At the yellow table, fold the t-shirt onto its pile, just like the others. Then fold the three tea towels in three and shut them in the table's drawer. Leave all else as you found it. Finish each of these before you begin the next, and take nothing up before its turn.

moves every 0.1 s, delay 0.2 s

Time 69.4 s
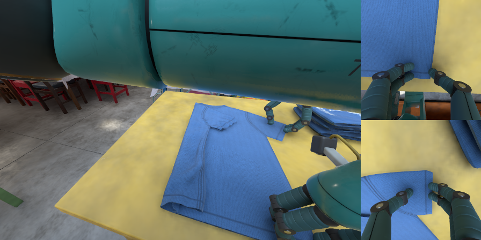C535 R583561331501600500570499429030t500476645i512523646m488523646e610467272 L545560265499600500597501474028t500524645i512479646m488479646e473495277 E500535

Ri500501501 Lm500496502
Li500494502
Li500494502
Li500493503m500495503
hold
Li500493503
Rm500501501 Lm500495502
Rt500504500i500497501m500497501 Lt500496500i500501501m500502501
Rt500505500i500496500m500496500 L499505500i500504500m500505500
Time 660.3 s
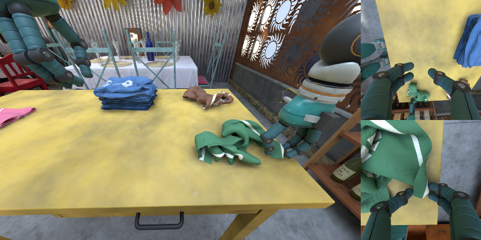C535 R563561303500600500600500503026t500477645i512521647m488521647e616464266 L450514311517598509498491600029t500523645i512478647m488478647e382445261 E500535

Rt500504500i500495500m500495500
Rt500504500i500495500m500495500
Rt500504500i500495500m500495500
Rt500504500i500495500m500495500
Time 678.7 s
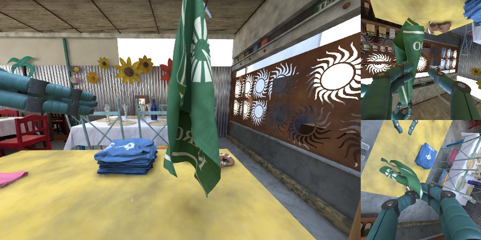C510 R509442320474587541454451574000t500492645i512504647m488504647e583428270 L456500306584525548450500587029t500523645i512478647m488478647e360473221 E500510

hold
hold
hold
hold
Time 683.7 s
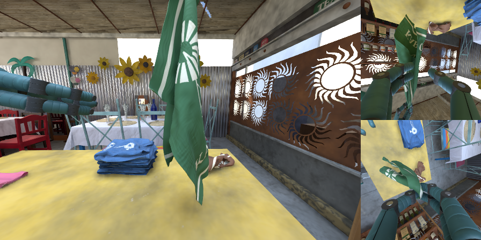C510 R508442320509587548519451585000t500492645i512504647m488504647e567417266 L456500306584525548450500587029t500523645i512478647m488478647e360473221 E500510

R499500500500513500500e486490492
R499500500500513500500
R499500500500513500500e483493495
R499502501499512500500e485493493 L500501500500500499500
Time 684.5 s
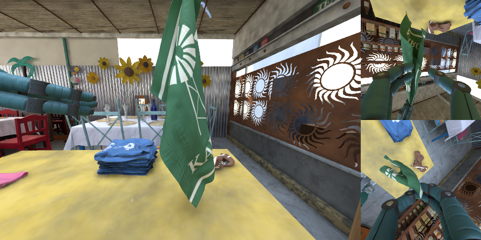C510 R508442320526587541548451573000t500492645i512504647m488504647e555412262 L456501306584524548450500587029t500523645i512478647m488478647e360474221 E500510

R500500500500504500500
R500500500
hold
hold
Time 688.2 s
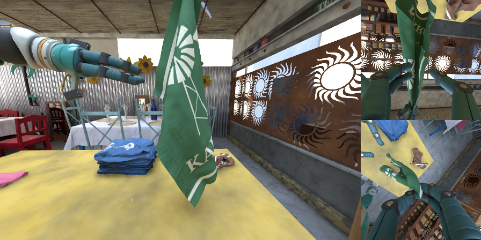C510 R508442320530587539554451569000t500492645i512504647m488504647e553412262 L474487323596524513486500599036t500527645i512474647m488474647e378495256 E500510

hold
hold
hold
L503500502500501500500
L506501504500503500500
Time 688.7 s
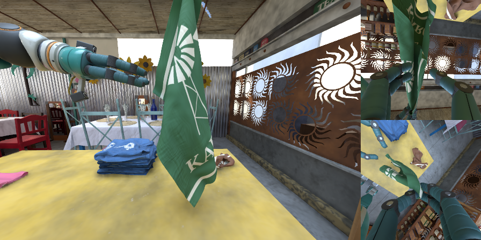C510 R508442320529587539554451569000t500492645i512504647m488504647e553412262 L476487324596524513486500599036t500527645i512474647m488474647e379495257 E500510

L511503506500504500500
L514504507500505500500
L516504505
L516504502
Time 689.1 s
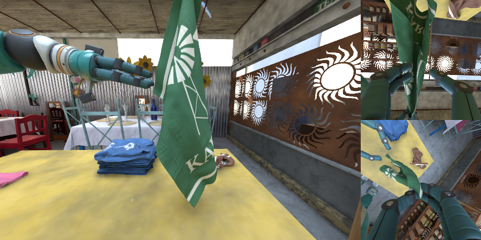C510 R508442320530587539554451569000t500492645i512504647m488504647e553412262 L480488326597524508492500600036t500527645i512474647m488474647e384497262 E500510

L513503500
L508502499
L504501499
Le499496501
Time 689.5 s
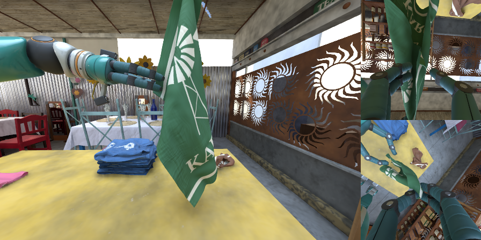C510 R508442320530587539554451568000t500492645i512504647m488504647e553412262 L485490326597524507493500600036t500527645i512474647m488474647e387498264 E500510

L500500500
hold
hold
Lt500496500i500504500m500504500
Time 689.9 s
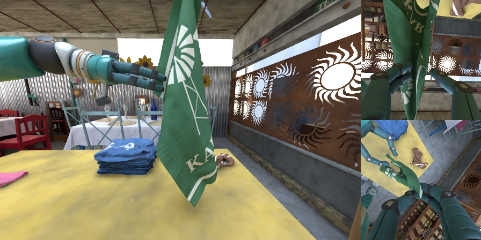C510 R508442320530587539554451569000t500492645i512504647m488504647e553412262 L486490326597524507493500600035t500527645i512475647m488474647e386497265 E500510

Lt500495500i500505500m500505500
Li500505500m500505500
Lt500495500i500505500m500505500
Lt500495500i500505500m500505500
Lt500495500i500505500m500505500
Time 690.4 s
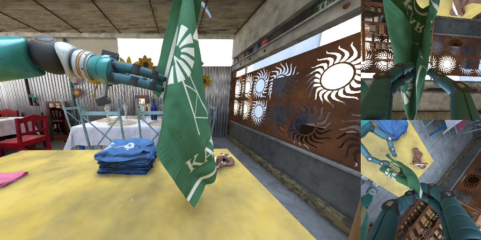C510 R508442320529587539554451569000t500492645i512504647m488504647e553412262 L486490326597524507493500600025t500521645i512480647m488480647e386497264 E500510

Lt500495500i500505500m500505500
Lt500495500i500505500m500505500
Lt500495500i500505500m500505500
Lt500495500i500505500m500505500
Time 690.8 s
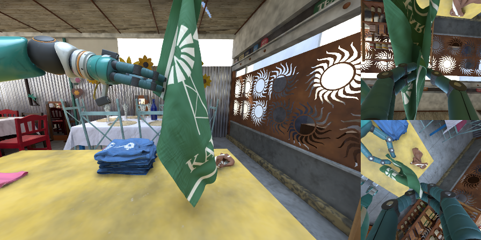C510 R508442320529587539554451569000t500492645i512504647m488504647e553412262 L486490326597524507493500600012t500515645i512486647m488486647e386497264 E500510

Lt500495500i500505500m500505500
Lt500495500i500505500m500505500
Lt500495500i500505500m500505500
Lt500495500i500505500m500505500
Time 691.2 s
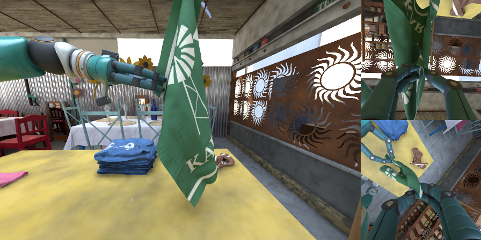C510 R508442320529587539554451569000t500492645i512504647m488504647e553412262 L486490326597524507493500600000t500508645i512492647m488492647e386497264 E500510

Lt500495500i500506500m500506500
Lt500494499i500506499m500506499
Lt500493497i500507497m500507497
Lt500482491i500514493m500514493
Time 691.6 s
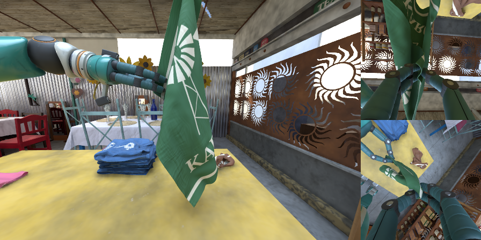C510 R508442320529587539554451569000t500492645i512504647m488504647e553412262 L486490326597524507493500600000t500507647i512494648m488494648e386497264 E500510

Lt500474485i500521489m500521489
Lt500473483i500522488m500522488
hold
hold
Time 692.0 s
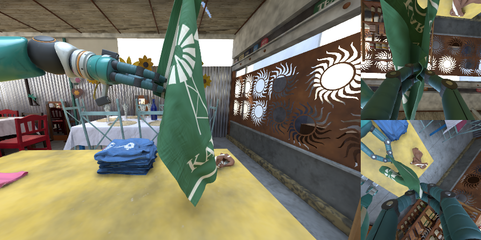C510 R508442320529587539554451569000t500492645i512504647m488504647e553412262 L486490326597524507493500600000t500504646i512496647m488497647e386497264 E500510

hold
hold
Lt500476485
hold
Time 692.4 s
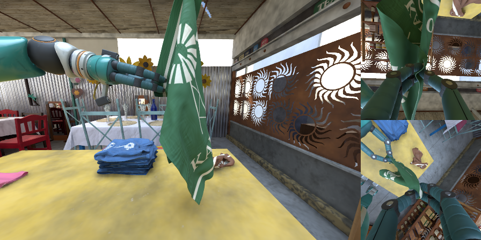C510 R508442320530587539554451569000t500492645i512504647m488504647e553412262 L486490326597524507493500600000t500503645i512496648m488498646e386497264 E500510

hold
L500500500500501500500
hold
L500500500
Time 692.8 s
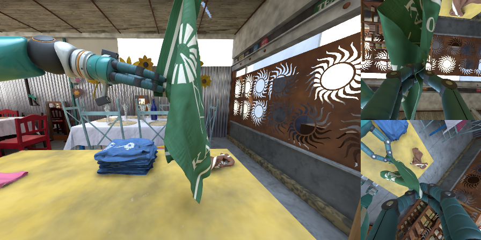C510 R508442320530587539554451569000t500492645i512504647m488504647e553412262 L486490326597524507493500600000t500503645i512496648m488498646e386497265 E500510

hold
hold
hold
hold
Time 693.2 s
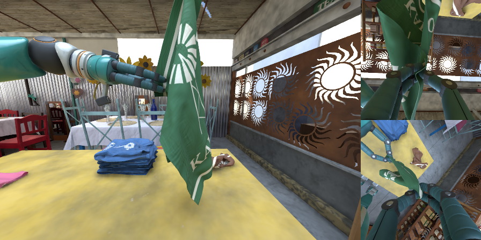C510 R508442320530587539554451569000t500492645i512504647m488504647e553412262 L486490326597524506493500600000t500503645i512496647m488498646e386497265 E500510

hold
hold
hold
hold
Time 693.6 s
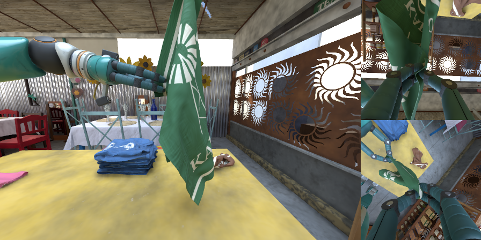C510 R508442320530587539554451569000t500492645i512504647m488504647e553412262 L485490326597524506493500600000t500503645i512496647m488498646e386497265 E500510

hold
hold
hold
hold
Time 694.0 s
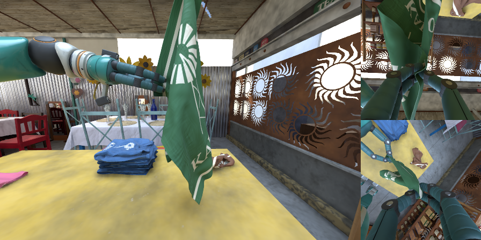C510 R508442320530587539554451569000t500492645i512504647m488504647e553412262 L486490326597524506493500600000t500503645i512496647m488498646e386497265 E500510

hold
hold
hold
hold
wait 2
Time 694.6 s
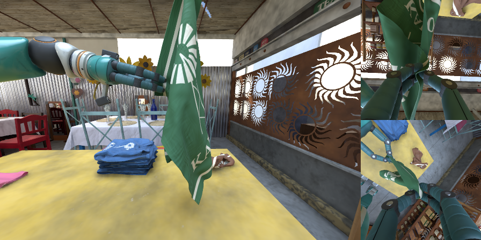C510 R508442320530587539554451569000t500492645i512504647m488504647e553412262 L486490326597524506493500600000t500503645i512496647m488498646e386497265 E500510

hold
hold
hold
hold
hold
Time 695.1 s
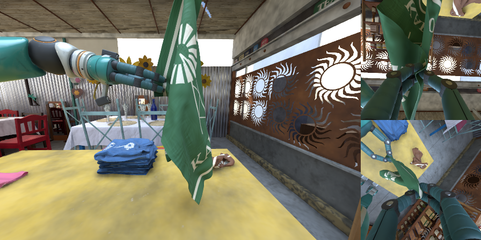C510 R508442320530587539554451569000t500492645i512504647m488504647e553412262 L486490326597524506493500600000t500502645i512496647m488498646e386497265 E500510

hold
hold
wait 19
R501500500500502502500 L500499500500500501500
R502500500499503504500
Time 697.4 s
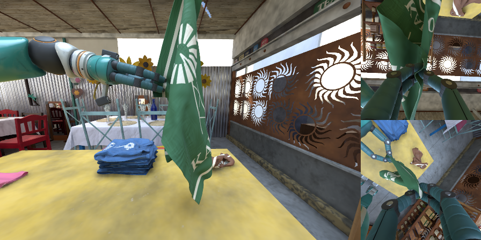C510 R508442320529587539554451568000t500492645i512504647m488504647e553412262 L486490326597524506493500600000t500502644i512497647m488498646e386497265 E500510

R503500500498505506500 L499498500501499502500
R503501501498507508500 L498498500501499503500
R504501500498509510500 L497496500501499504500
R505501500498511511500 L497496499501499504500
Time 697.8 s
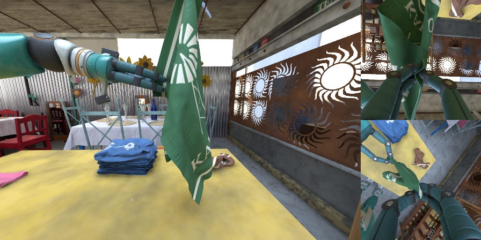C510 R509443320524591535565459564000t500492645i512504647m488504647e555413263 L485489326596528508492499600000t500502644i512497647m488498646e386495265 E500510

R506501500498511512500 L497495499501499504500
R505502501498511513500 L497496499501499504500
R505503501497511513500e515501500 L497495500501499504500
R505503501497511512500 L497495500501499505500
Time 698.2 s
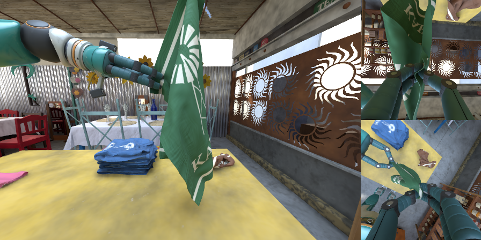C510 R511443320513595530579472554000t500492645i512504647m488504647e561414264 L484487326594533510491497600000t500502644i512497647m488498646e384491265 E500510

R504503500498512512500 L497494499502499505500
R504504500498512513500 L497494499502499504500
R504504500497511513500 L497493499501499504500
R505504500497511513500 L497493499501499505500
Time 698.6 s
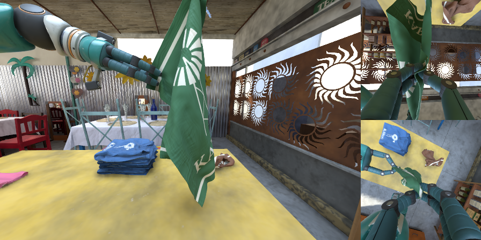C510 R513445320500597525591490540000t500492645i512504647m488504647e568415264 L482485326592538512490494599000t500502644i512497647m488498647e383487265 E500510

R504505500498511513500 L497494500501499505500
R504505500498511513500 L497493500501499504500
R503505501497511512500 L497493499501499504500
R503505501497511512500 L497492499502499504500
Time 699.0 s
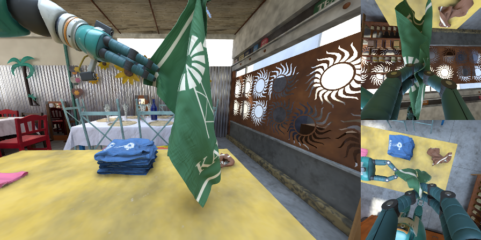C510 R514448320483596523597512522000t500492645i512504647m488503647e578418264 L481482325588545514488492599000t500501644i512496647m488497647e383482265 E500510

R503506500498511513500 L498492500502499504500
R503505500498512513500 L498492499501499505500
R502506500496512512500 L498492499501499505500
R501506500495511511500 L497492499501499505500e500485500
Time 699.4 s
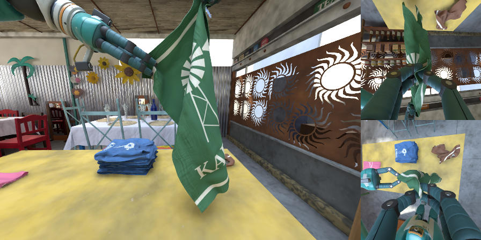C510 R515450321471593523596528507000t500493645i512504647m488503647e586421263 L480479325585550516488489599000t500501644i512496647m488497647e383478265 E500510

R501506500494511510500 L496492499501499506500
R501506500492512509500 L497491499502499507500
R501507501491512509500 L498491499502499507500
R501508501491512509500 L497490499502498507500
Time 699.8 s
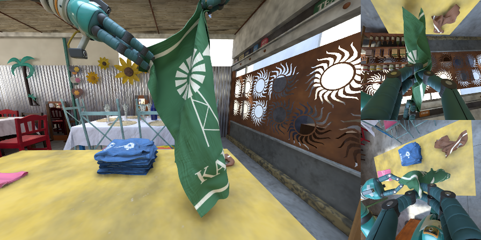C510 R515453321460589520589543484000t500493645i512504647m488503647e592424262 L478475325579558519487485598000t500501644i512496647m488497647e383472265 E500510

R501509501491511508500 L497490499502498507500
R501509501490511508500e507505499 L497489499502499507500
R500510502491512508500e507504498 L497489499502499507500
R501510501491512508500e509505498 L498488499503498507500
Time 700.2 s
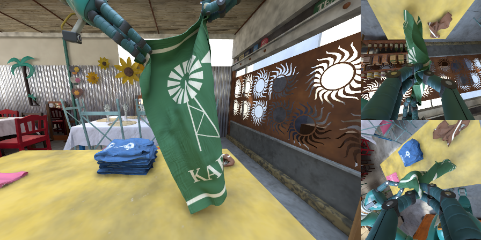C510 R515457321452586516578550462000t500493645i512504647m488503647e595427263 L477471324573565523487481597000t500501644i512496647m488497647e384466265 E500510

R501511501491512509500 L498489499502498507500
R501511501491511509500 L497489500502498507500
R500509501491511508500 L497486499502498507500
R500511501491512508500 L498488499502498507500
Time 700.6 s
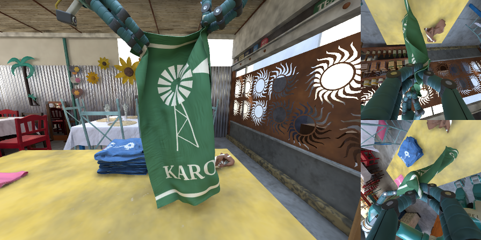C510 R515461321444582514563553443000t500493645i512504647m488503647e599429262 L475465324565571527486476596000t500501644i512497647m488497647e386459266 E500510

R501512501491512509500 L499489499502499507500
R502512502491511509500 L499488499502499508500
R501513502490510509500 L499488499502498508500
R500514501488509509500 L499488499503498509500e509482500
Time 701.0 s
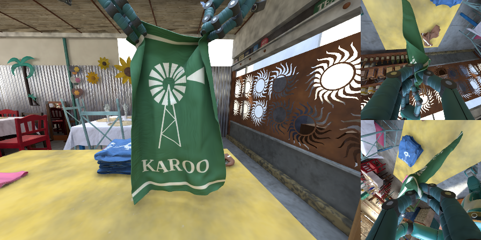C510 R515466322436576513545551426000t500493645i512504647m488503647e603433261 L474460324556577531487472595000t500501644i512496647m488497647e389454267 E500510

R498514501488507509500 L499488499503498509500
R497514502488506509500 L500487499503498510500
R497517502487506510500 L500489500502498510500
R496517502487506510500 L500487499503498510500
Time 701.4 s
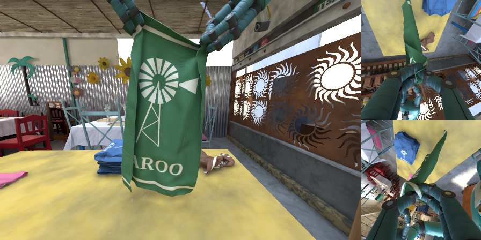C510 R514472322429570508531542415000t500493645i512504647m488502647e606438262 L474456324545582535488467593000t500501644i512496647m488497647e394447268 E500510

R495517502487507509500 L500487498503498510500
R494516501488506509500 L499487498503497509500t500479487
R495516501490505508500m500480489 L499488499503498508500
R496513501491504507500 L500491499502498507500
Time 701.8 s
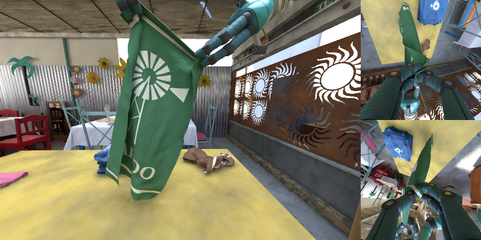C510 R512479323420560503517529406000t500493645i512504647m488502647e608445265 L473451323532586540490461592000t500500644i512496647m488496647e399440269 E500510

R497510501493503505500 L500493500501499505500
R498507501495503503500 L500495500501499504500
R499504500498502502500
L500498500
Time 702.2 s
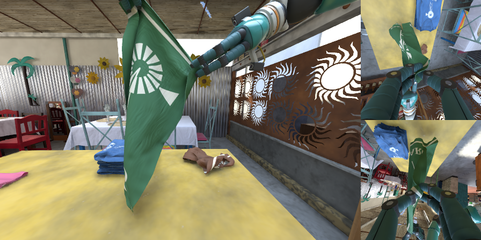C510 R510483323415553502510519402000t500492645i512504647m488502647e608449266 L473448323524587542491459591000t500500643i512496647m488496648e403436269 E500510

hold
hold
hold
hold
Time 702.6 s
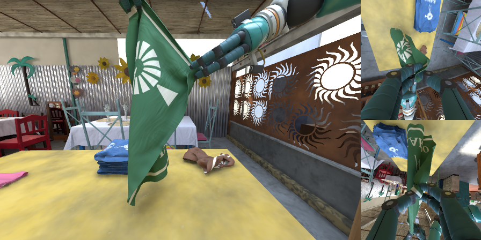C510 R510484323415553502510519402000t500492645i512504647m488502647e609450266 L473448323523587543491458590000t500500643i512496647m488496648e404436269 E500510

hold
hold
hold
Rt500525485
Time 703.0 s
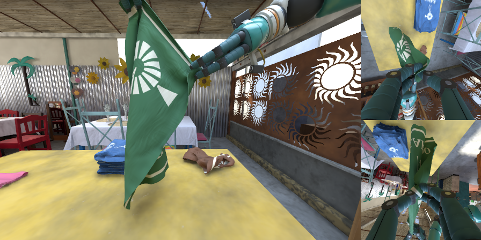C510 R510484323415553502510520402000t500492645i512504647m488502647e609450266 L473448323523587543491458590000t500500643i512496647m488496648e404436269 E500510

Rt500517490i500487492m500489493
Rt500498497i500505497m500507498
Rt500484500i500518499m500521500
Rt500481501i500521500m500521501
